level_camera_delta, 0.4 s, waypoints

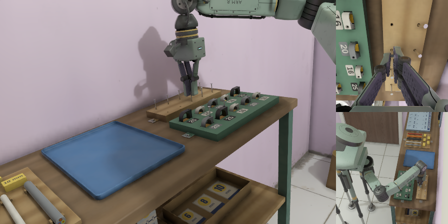R 46 213 778, 0 100 0, -70 0 72, 5. Base. Camera 268, -4 33 94, 99 13 0

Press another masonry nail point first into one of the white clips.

R500481499500500500495 B500500500
